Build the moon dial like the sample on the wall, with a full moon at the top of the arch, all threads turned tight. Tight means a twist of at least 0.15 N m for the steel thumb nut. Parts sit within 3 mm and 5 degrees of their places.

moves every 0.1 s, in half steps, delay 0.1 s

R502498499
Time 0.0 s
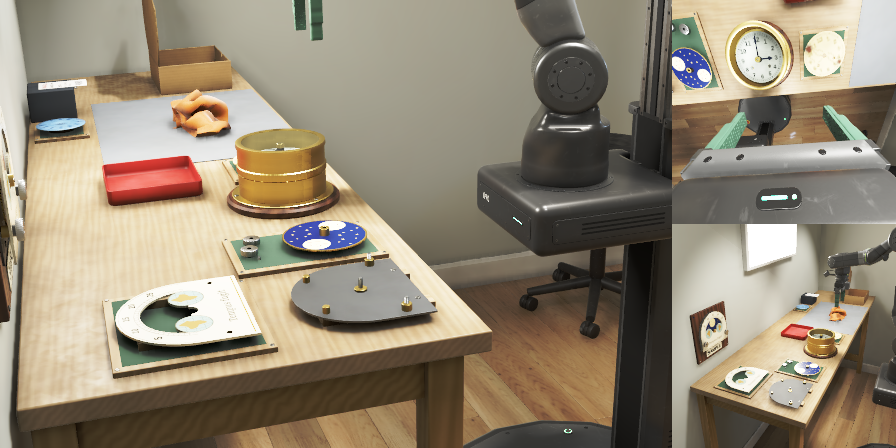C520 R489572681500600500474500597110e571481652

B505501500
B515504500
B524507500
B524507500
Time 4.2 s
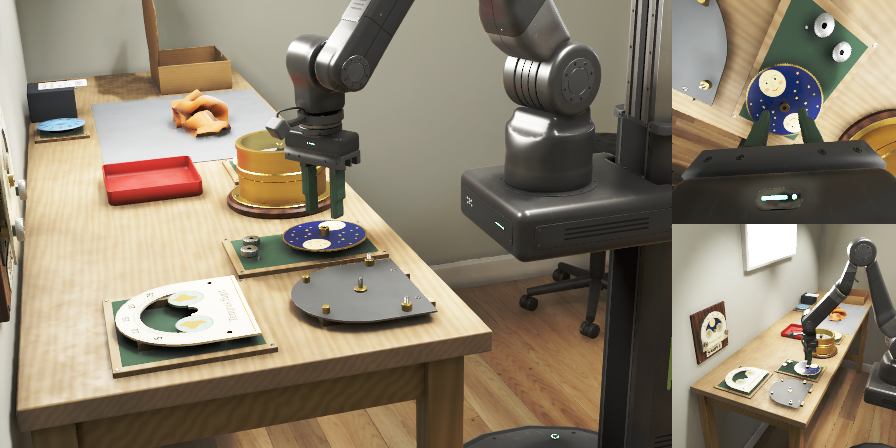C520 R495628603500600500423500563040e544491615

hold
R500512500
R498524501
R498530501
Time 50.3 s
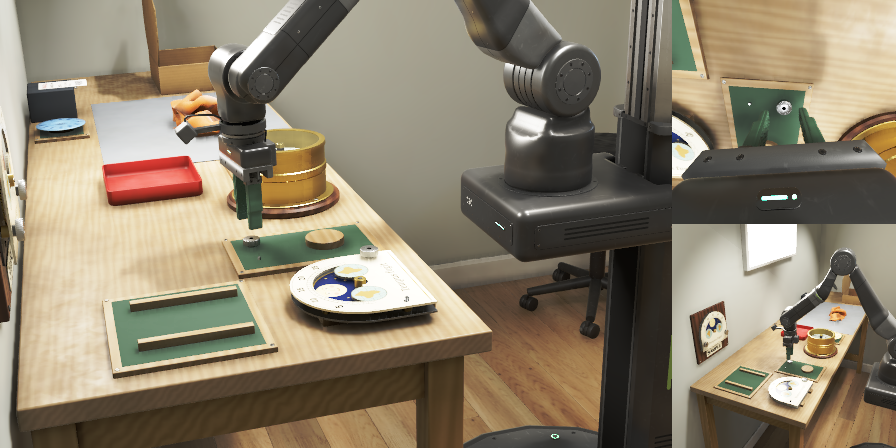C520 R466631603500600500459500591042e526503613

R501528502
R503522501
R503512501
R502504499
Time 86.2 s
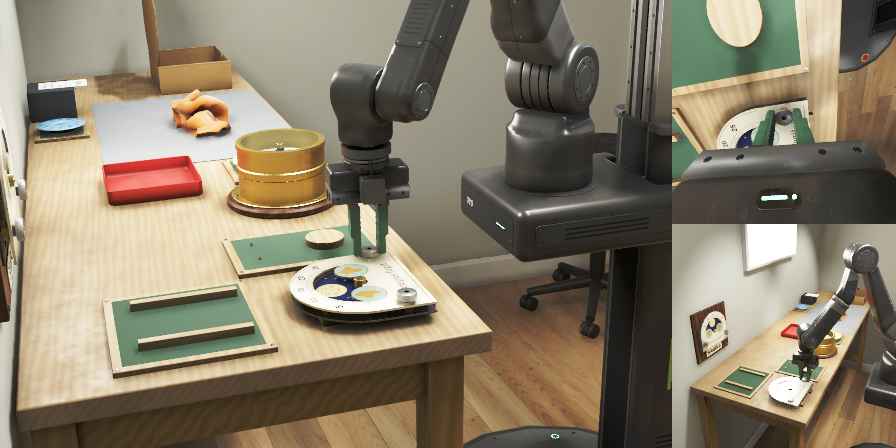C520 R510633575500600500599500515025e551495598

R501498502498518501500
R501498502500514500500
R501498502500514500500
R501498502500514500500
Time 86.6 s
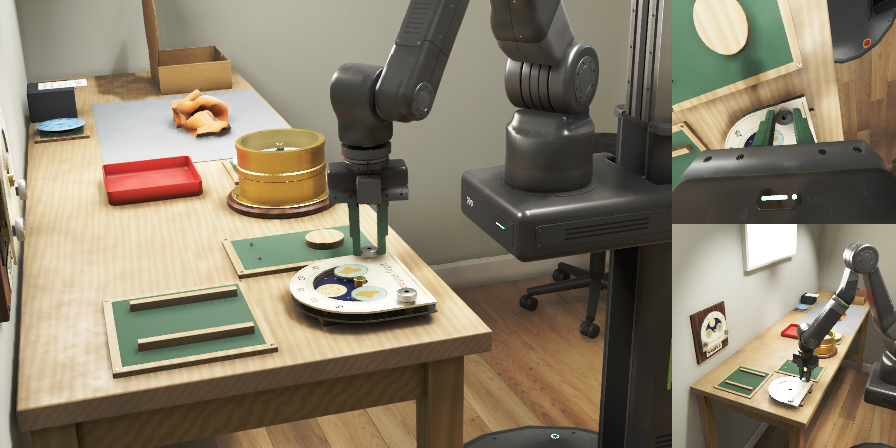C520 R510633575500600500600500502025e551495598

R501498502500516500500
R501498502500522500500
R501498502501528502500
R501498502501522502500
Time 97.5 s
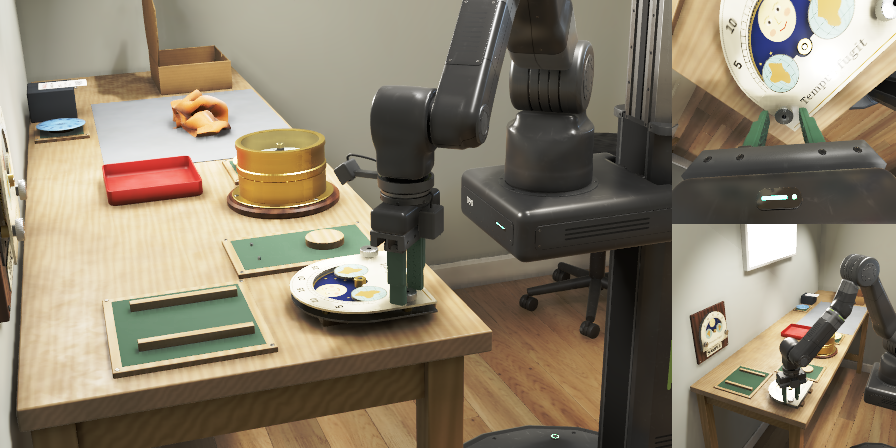C520 R521633536500600500549500587042e560502581

R501474504498500501518
R503456503
R506442504
R510430505
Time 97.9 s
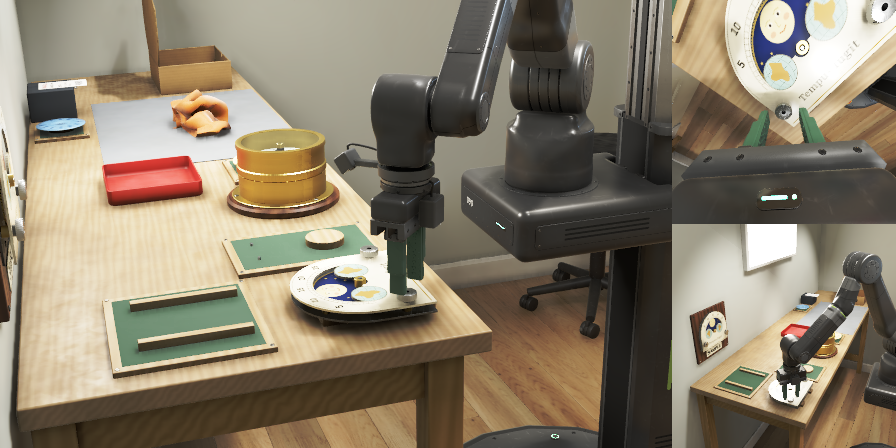C520 R521628536500600499549501587042e561500584

R515424505
R517430506
R517442506
R513458506
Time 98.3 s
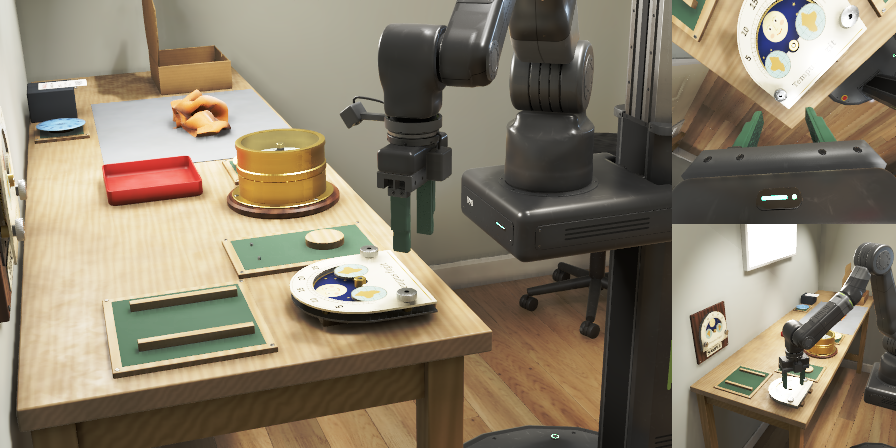C520 R524613537499600499548501587060e566493593

R510472505
R505486502
hold
hold
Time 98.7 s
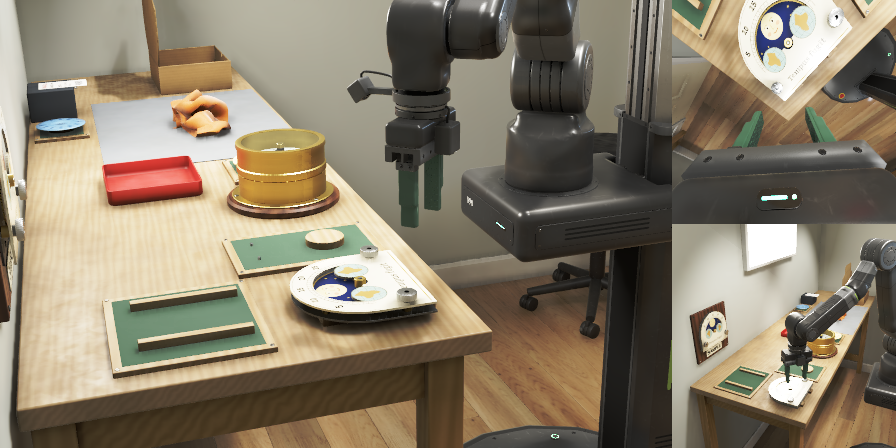C520 R526607538499600499548501587060e569490597

hold
hold
hold
hold
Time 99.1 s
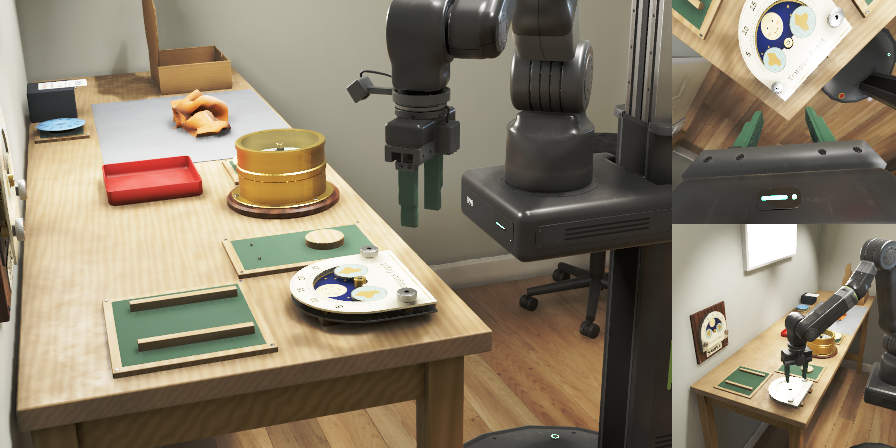C520 R526607538500600499548501587060e569490597

hold
hold
hold
hold
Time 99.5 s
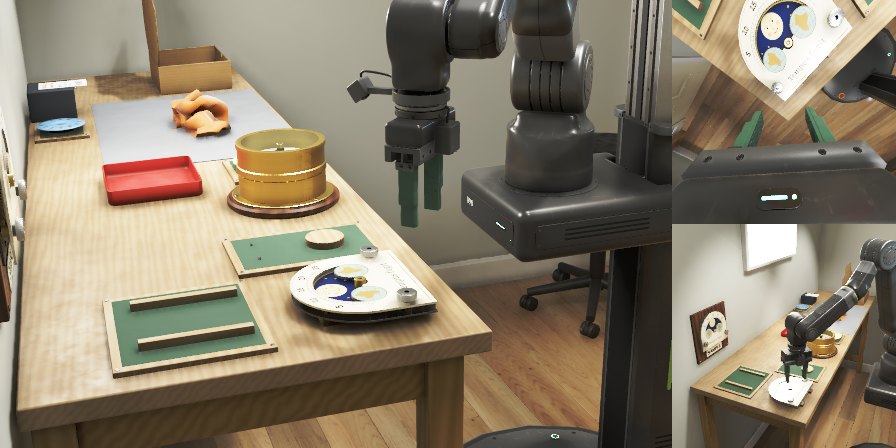C520 R526607538500600499549501587060e569490597

done
